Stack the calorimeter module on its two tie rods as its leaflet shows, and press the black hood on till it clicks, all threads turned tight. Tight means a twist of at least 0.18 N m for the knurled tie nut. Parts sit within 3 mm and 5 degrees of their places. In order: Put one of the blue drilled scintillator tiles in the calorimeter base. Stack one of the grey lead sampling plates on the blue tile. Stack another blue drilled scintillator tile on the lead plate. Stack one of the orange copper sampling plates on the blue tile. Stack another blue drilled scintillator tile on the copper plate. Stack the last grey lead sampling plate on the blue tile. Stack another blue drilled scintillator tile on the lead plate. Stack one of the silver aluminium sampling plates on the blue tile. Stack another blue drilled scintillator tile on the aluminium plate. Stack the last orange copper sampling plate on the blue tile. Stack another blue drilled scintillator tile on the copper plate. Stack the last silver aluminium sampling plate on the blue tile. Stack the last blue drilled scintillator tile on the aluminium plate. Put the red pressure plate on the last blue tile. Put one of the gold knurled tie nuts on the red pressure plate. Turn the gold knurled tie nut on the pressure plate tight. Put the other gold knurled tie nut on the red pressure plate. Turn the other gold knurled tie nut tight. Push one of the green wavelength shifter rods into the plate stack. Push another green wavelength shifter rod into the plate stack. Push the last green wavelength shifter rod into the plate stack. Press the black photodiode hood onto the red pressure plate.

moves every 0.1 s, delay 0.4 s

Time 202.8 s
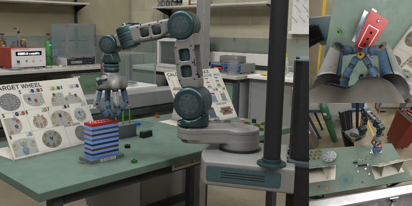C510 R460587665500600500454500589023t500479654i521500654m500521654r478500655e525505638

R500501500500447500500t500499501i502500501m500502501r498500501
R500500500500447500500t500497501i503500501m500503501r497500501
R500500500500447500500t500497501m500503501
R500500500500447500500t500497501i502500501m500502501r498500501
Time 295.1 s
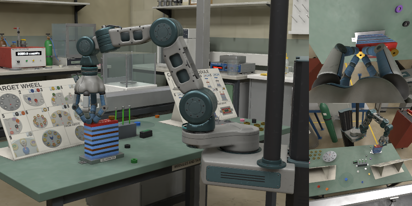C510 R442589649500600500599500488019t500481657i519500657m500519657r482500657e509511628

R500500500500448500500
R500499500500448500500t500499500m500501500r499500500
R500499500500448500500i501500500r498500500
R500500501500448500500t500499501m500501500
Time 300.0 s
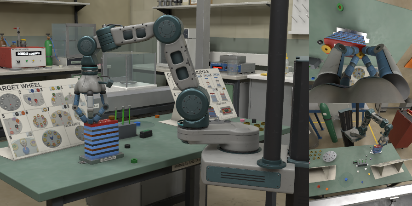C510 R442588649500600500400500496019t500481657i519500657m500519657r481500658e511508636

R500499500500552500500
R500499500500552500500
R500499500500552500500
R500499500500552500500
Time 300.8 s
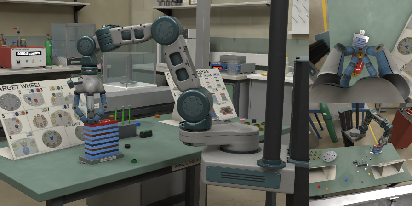C510 R442588649500600500491501600019t500481657i519500657m500519657r481500658e510509632

Rt500513494m499478487
hold
hold
R500499500500502500500t500520489i468500478m499468479r534500477
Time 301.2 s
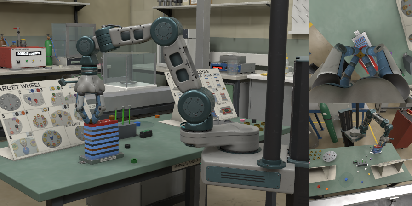C510 R442588649500600500561500579018t500482656i518500657m500519657r482500657e510510629

R500499500500506500500t500523486i463500474m499464474r538500472
R500499500500521500500i463500473m499463473
R500499500500534500500t500523486m499463473
R500499500500527500500m499463473
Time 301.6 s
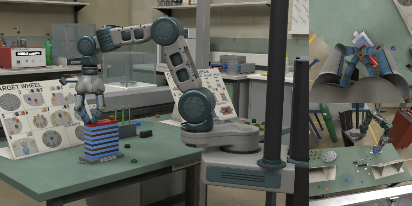C510 R442588649500600500568500573018t500482656i518500657m500519657r482500657e510510629

hold
R502499501t500521488m499460472r539500471
hold
R503499501500502500500
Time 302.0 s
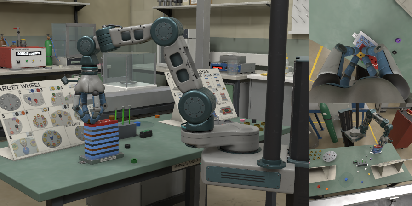C510 R441588649500600500587501550019t500483656i518500657m500520657r481500657e510510629

Rt500510495i480500489m499477488r522500488
Rt500500499i499500500m500500499r499500500
Rt500498500i502500500m500502500r498500500
Rt500496500i504500500m500504500r496500500
Ri503500499
Rm500501500
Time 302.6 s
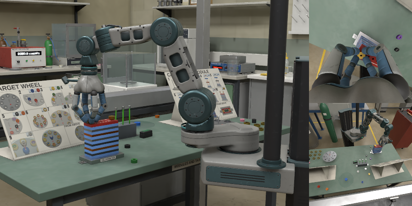C510 R441588649499600500589500545020t500484656i518500657m500522658r481500657e510510628

R500500500
hold
R500495500
R500486500
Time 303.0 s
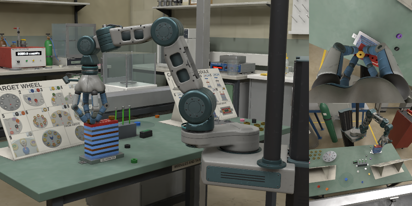C510 R442588649499600500590500544028t500479656i523500657m500526658r477500658e510510628

R501481504500498500500i501500500r498500500
R503482510500494500500t500498501
R506485524500489499500t500497502i502500501
R510486541500486499500
R512487554500486500500t500498501
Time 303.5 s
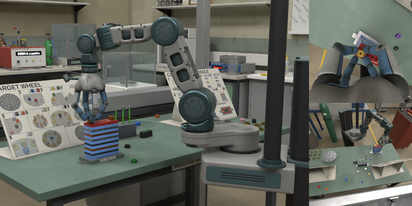C510 R442585649500600500590500544028t500479656i523500657m500525658r477500658e510510628

R514489560500486500500i501500500
R514491562500485500500t500499500
R512494563500484500500t500499500
R510496564500483500500
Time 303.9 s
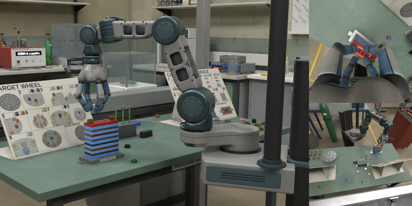C510 R444579656500600500584500554030t500477657i524500657m500525658r475500658e511509633

R508498564500481500500
R507501564500479500500
R507504564500477500500e489515543
R508507561500475500500
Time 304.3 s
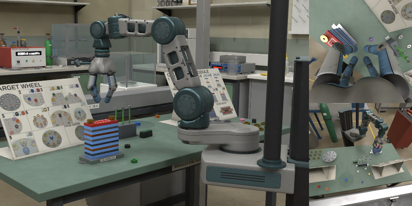C510 R450575682500600500570500571031t500475658i525500658m500525658r475500658e511510647

R510510556501474500500
R510512544501476501500
R507512526501482501500
R503508510501489500500e498502505
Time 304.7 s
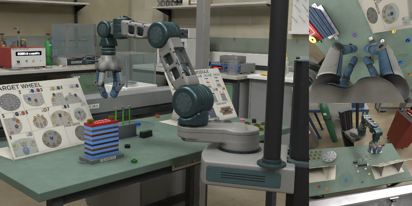C510 R454574713500600499542501591032t500475658i525500657m500525658r475500658e508515665

R500503502
hold
R500500500500500500500
hold
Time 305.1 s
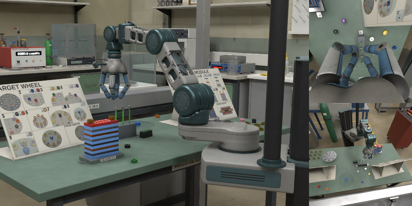C510 R458579731500600500510500599032t500475658i525500657m500525658r475500658e506520678

hold
hold
hold
R499500499
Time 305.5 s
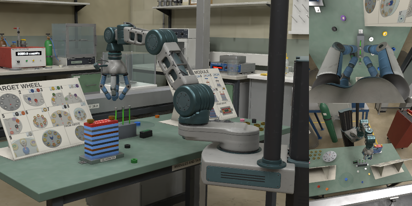C510 R458580732500600500506500600032t500475658i525500657m500525658r475500658e506520678

R499501499
hold
hold
hold
R500507501t500503499i497500499m500496499r504500499
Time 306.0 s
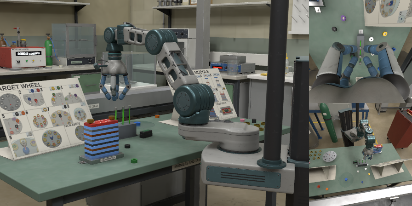C510 R458580732500600500506500600032t500475658i525500657m500525658r475500658e506520678

R500515501t500506497i491500496m500491496r509500496
R500521500t500503499i496500499m500496499r504500499
R501522500t500499501i501500501m500502501r498500501
R501518500m500504502
R500512500
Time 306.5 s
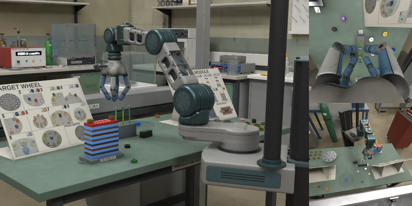C510 R458581732500600500506500600032t500475658i525500657m500525658r475500658e506521678

hold
R500502500
hold
hold
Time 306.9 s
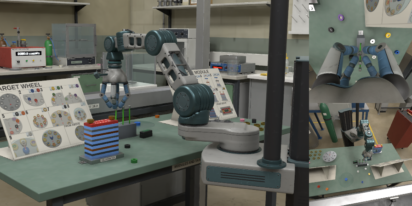C510 R458590732500600500506500600026t500477657i522500657m500522657r478500657e506521678

R500499500
hold
hold
hold
